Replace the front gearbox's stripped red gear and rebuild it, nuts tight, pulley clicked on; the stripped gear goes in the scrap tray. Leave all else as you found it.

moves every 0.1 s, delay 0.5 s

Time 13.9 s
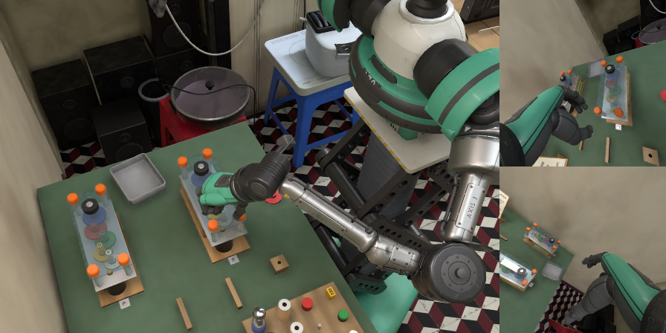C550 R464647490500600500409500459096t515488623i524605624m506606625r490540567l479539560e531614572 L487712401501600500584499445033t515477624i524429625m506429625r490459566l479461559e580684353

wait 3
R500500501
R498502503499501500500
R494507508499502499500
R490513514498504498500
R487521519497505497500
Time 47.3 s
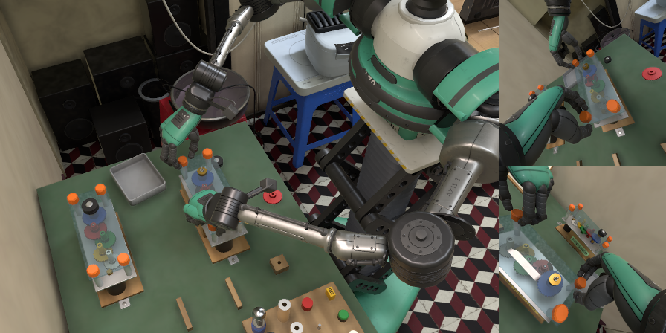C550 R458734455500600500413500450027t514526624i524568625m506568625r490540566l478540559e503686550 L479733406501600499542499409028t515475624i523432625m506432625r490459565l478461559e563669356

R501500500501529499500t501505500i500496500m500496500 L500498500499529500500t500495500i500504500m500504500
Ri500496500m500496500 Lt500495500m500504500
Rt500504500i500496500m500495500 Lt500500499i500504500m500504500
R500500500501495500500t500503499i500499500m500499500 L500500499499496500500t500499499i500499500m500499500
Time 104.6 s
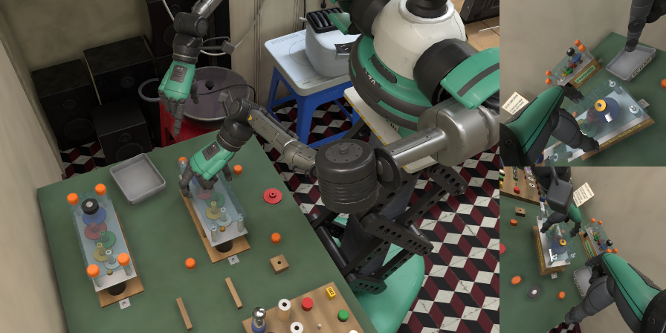C550 R458722481500600500466500406072t515488623i515606624m506544574r490541566l478539559e513658572 L474734436503600494591500541087t515504625i524402625m506402625r490457556l478459551e539656381

L501505499506499501500
L501505498505499501500
hold
L500499500
L500498501
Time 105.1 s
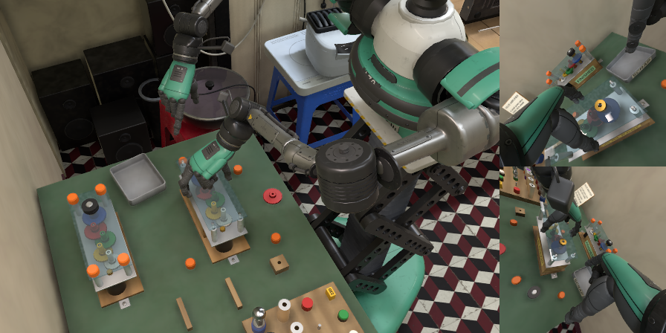C550 R458722481500600500466500406072t515488623i515606624m506544574r490541566l478539559e513658572 L474734436503600495591500541087t515504625i524402625m506402625r490457556l478459551e539656381

hold
L501498500
L501498499
L501498499
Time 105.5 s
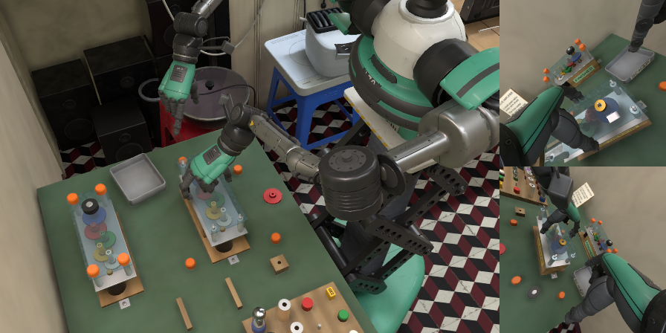C550 R458722481500600500466500406072t515488623i515606624m506544574r490541566l478539559e513658572 L474735436502600500591499542087t515504625i524402625m506402625r490457556l478459551e540657379

L500498500
L499497500
L499497500
L500497500t502482502i498511502m500508501
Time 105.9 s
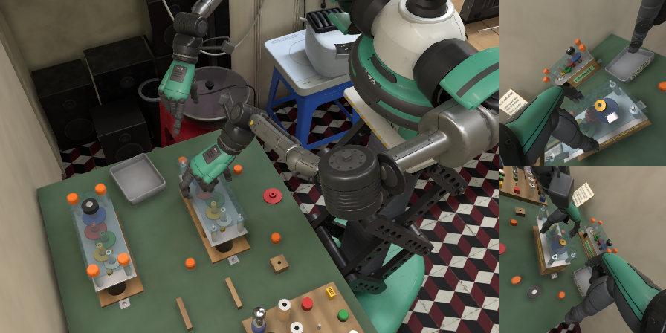C550 R458722481500600500466500406072t515488623i515606624m506544574r490541566l478539559e513658572 L474735436502600500591498542087t515504625i524402625m506402625r490457556l478459551e540657379

hold
hold
hold
L500498500501500500500
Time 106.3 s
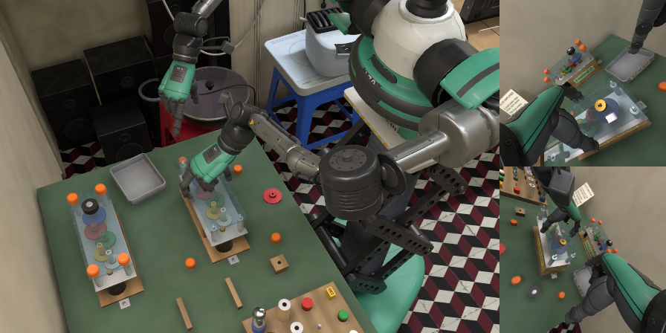C550 R458722481500600500466500406072t515488623i515606624m506544574r490541566l478539559e513658572 L474734436502600500591498542087t515504625i524402625m506402625r490457556l478459551e540657379

L501497499502501501500
L501493499502501501500
L500490500t500481501
L500487501
L500488500e500491499
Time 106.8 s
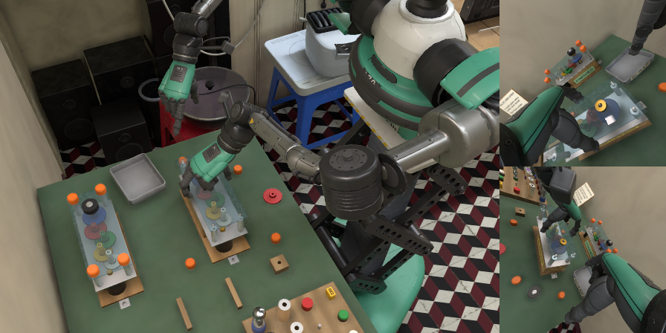C550 R458722481500600500466500406072t515488623i515606624m506544574r490541566l478539559e513658572 L474734436502600500591498542087t515505625i523402625m506402626r490457556l478459551e540657378

L500492500
hold
hold
hold
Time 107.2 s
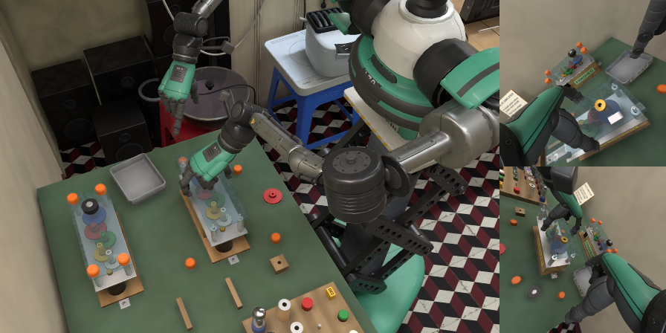C550 R458722481500600500466500406072t515488623i515606624m506544574r490541566l478539559e513658572 L474731436501600502591498541087t516504624i523402625m506402626r490457556l478459551e541655377

R500499500500503500500t500511502i500495502 L500494500499504500500
R500499500500505501500t500516502i500489502 L501488499497509501500
R500500500500505501500t500515498i500489501 L501480497498514501500
R501500500500505500500t500511493i500489498 L501477493499518500500
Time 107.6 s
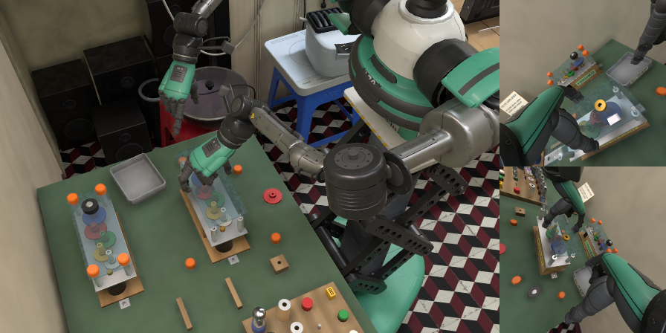C550 R458722481500600500466500406072t515488623i515606624m506544574r490541566l478539559e513658572 L474728436501600502591498541087t515504624i523402625m506402626r490457556l478459551e541654377

R501500499500505500500t500510486i500489491 L501478486500520500500
R500499499500505500500t501510485i501487484 L502485479501520500500e521488475
R500500500500505500500t501510489i501489485 L503494472501520500500t499481502i500511502
R501500500500505500500t500506494i501490491 L504502466500520500500
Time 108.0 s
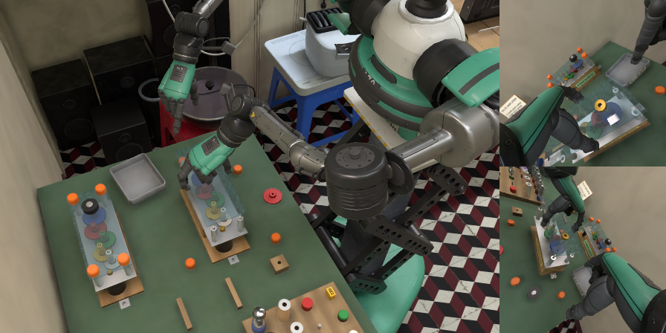C550 R458722481500600500462500408055t515500625i515597626m506544574r490541566l478539559e513658572 L474725436500600500594500533087t515504624i523402625m506402626r490457556l478459551e542651374

R501500500500505500500t500503498i500497497 L505507463500520500500
R500499500500505500500t501505500i501496500 L504507462500520500500
R500499500500505500500t500501500i500499500 L504507462500520499500e524498482
R500500500500505500500t500504500i500496499m500500498r500500499l501500499 L504507462500520499500e522498485
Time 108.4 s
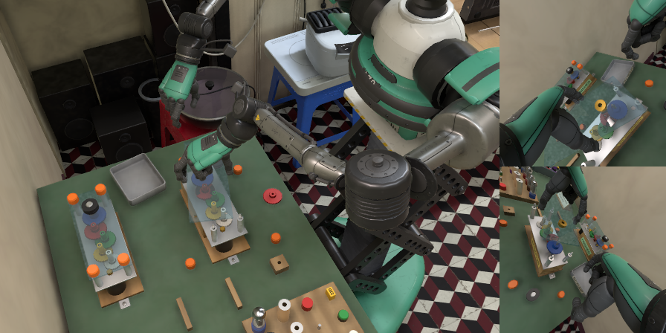C550 R458722481500600500455500411032t516514610i516580613m506544574r490541566l478539559e513658573 L474718429500600500600500506087t515504624i523402625m506402626r490457556l478459551e551646364

R500500500500505500500t500502500i500498500m501500500r500500501l501500500 L504506463501520500500e520503487
R500500500500505500500t500501499i500497499m501500500r500499500 L503506463500520500500
R501500500500505500500t501500500i500500501m500500501r500500501 L503507462500521500500t502481502
R500500501500505500500t500501500i500498500 L504506463500521500500
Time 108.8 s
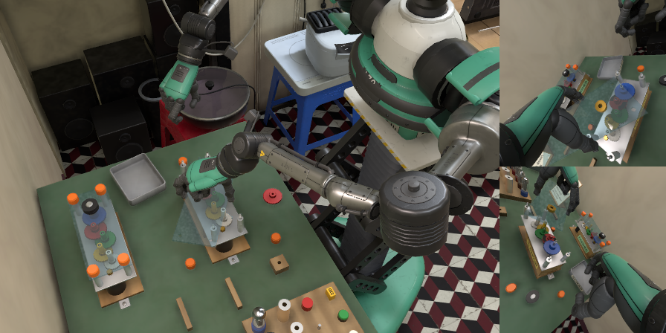C550 R458722481500600500449500414023t516521607i517573608m506544574r490541566l478539559e514658573 L476720414500600500597500477087t514504624i524402626m506402626r490457556l478459551e562647354

R500500501500505500500t500500501i500501500 L504506465501521500500
R501499500500505500500 L504507469501521500500
R501499500500505500500i500501500 L503513473500521501500
R500500500500505500500 L502520479500521501500
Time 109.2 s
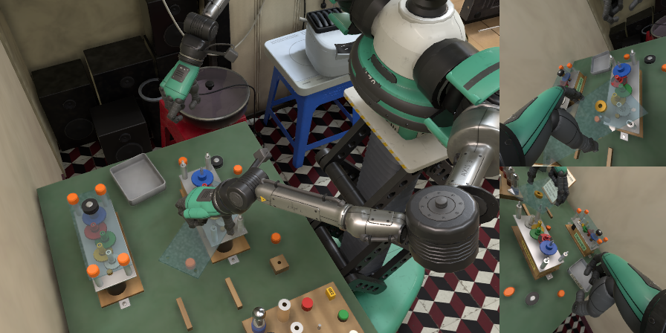C550 R458722481500600500443500418019t516523606i517570607m507544574r490540566l479539559e514658573 L477724399501600500587499451087t514504624i524402626m506402626r490457556l478459551e569650350

R500500500500505500500 L501528484500521500500
R500500500500505500500 L501533488500519500500e482519513
R500500500500505500500 L501537492499514500500e484518514
R500499499500504500500 L501537495499508501500e488518512
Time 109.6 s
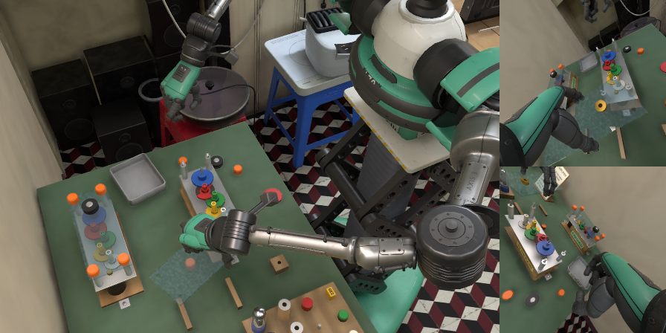C550 R458722481500600500437500422019t516523607i517571607m506544574r490540566l479539559e514657573 L479727384501600501569500428087t515504624i524402626m506402626r490457556l478459551e572658349

R503495494500503500500 L501536497
R505493486 L501535498
R509495473e484504486 L500529499
R512501463 L500524499
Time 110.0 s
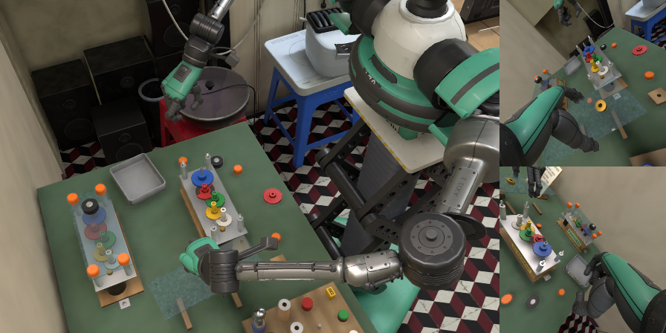C550 R458722481500600500431500427019t516523607i517571607m506544574r490540566l479539559e514658573 L479739378501600501547500412087t515504624i524402626m506402626r490457556l478459551e566667354

R515505456 L500518499
R516508454 L500514500
R515510456 L500510500
R514514460 L500508501t502486502i499508501m499506500
